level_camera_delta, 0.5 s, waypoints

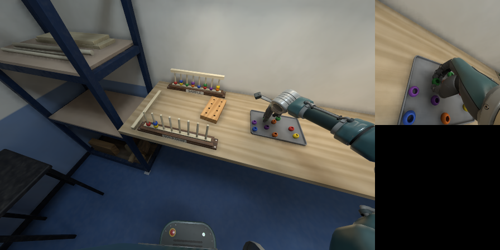R 433 507 480, 1 100 0, 59 0 80, 14, tips 15 32 124, 24 60 125, 6 62 125, -9 41 58, -21 40 53. Base. Camera 1419, 0 76 65, 100 0 0

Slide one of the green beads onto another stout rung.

R414443490500493500486t501513496i499494498m500493497r499501499l500502498 B500500500
